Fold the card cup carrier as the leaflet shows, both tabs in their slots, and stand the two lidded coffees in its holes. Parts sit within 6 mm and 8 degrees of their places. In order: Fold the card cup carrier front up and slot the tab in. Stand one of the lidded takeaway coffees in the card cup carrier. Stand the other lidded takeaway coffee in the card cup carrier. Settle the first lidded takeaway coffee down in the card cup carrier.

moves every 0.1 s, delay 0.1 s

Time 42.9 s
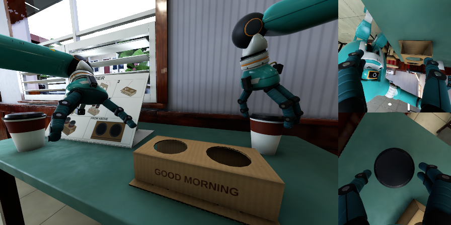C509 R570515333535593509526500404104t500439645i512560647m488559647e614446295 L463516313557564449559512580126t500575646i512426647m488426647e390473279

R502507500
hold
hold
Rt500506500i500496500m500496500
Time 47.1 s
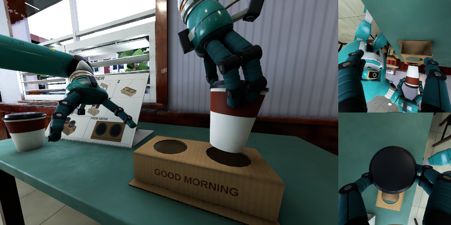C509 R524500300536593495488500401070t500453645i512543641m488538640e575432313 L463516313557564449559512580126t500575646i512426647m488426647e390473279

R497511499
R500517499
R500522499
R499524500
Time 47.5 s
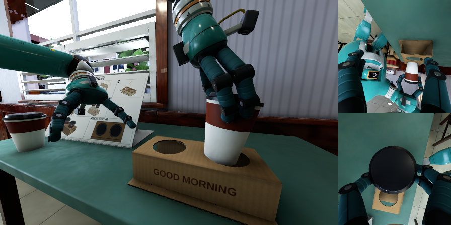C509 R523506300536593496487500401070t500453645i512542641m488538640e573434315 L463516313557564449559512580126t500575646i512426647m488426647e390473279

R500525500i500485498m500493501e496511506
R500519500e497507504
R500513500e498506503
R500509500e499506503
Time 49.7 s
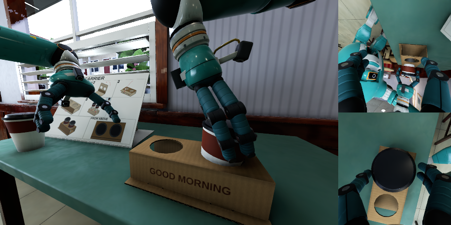C509 R522514300536593496487500401102t500440645i512559647m488559647e570439318 L451511315556572458549513586113t500566646i512436647m488436647e385469274

R488467502e495481493 L449481510505487511500t500496501i500504501m500504501
R493472502499500501500 L450482511505487511500t500502500i500503500m500503500
R505479501498499503500 L449484512505487511500t500499499i500503499m500503499e490481482
R517484500497498505500 L450486513505488510500t500498499i500502499m500502499
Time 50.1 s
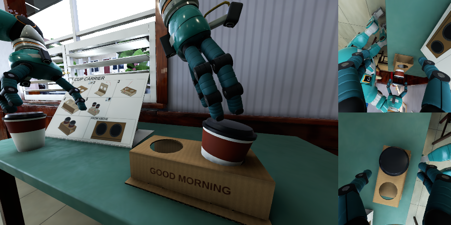C509 R519500301534594495488499401103t500440645i512559647m488559647e571432314 L426503321549584477525511596107t500564646i512440647m488440647e376458262

R527486499496497506500 L450488516505488510500t500490501i500505501m500505501
R531487499496497507500 L449491517504488510500t500499500i500501500m500501500
R526489499497497506500 L451494519504489510500t500496501i500505501m500505501
R519492499497498504500 L451497521504490509500t500503499i500498499m500498499
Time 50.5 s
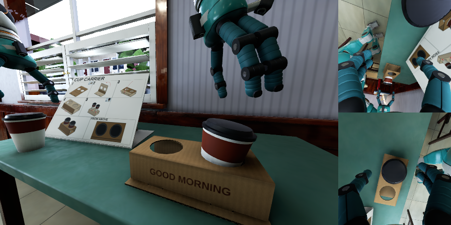C509 R530494300525597491493493400103t500440645i512559647m488559647e590433308 L403499329539592491506507600099t500559646i512442647m488442647e374455259

R510496500498499502500 L451499522504490509500
L453502522504490508500
R500500500 L465504517503492506500
L478505512502495505500
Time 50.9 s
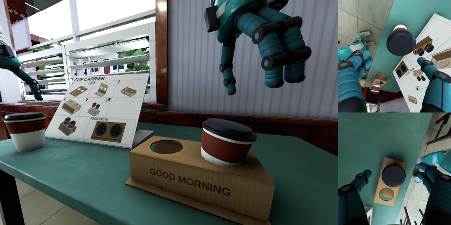C509 R533493300523597490494491401103t500440645i512559647m488559647e594434306 L385499337531595500493502600103t500560646i512441646m488441646e377454262

L489505507
L496504504501499502500
L499503501
hold
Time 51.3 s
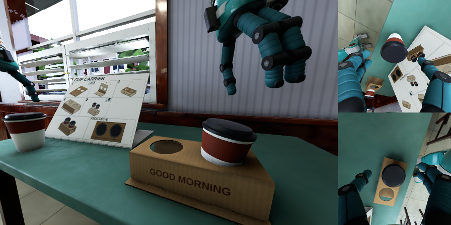C509 R533493300523597490494491401103t500440645i512559647m488559647e593434306 L381501340527596503489500599103t500560646i512440646m488440646e378455265

hold
hold
L505504501
L509509501
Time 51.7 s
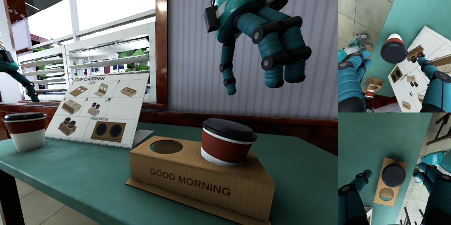C509 R533493300523597490494491401103t500440645i512559647m488559647e593434306 L381501340527596503489500599103t500560646i512440646m488440646e378455264

L509513500
L507517500
L507523501
L507527501
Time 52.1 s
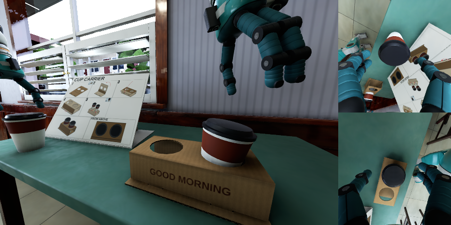C509 R533493300523597490494491401103t500440645i512559647m488559647e593434306 L385509340527596503489500599103t500560646i512440646m488440646e377458264

L507526501e498506499
L506521500
L504513500
L502507500
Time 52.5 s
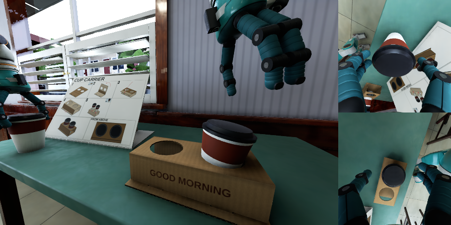C509 R533494300523597490494491401103t500440645i512559647m488559647e593434306 L387519340527596503489500599103t500560646i512440646m488440646e376461263

L501502501
hold
Lt500494500i500505500m500505500
Lt500487500i500513500m500513500
hold
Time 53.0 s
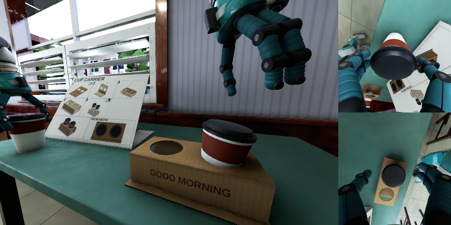C509 R533494300523597490494491401103t500440645i512559647m488559647e593434306 L388519340527596503489500599098t500558646i512442646m488442646e376462263

Li500513500m500513500
Lt500496500i500512500m500512500
Lt500497500i500505500m500505500
Lt500495500i500499500m500499500
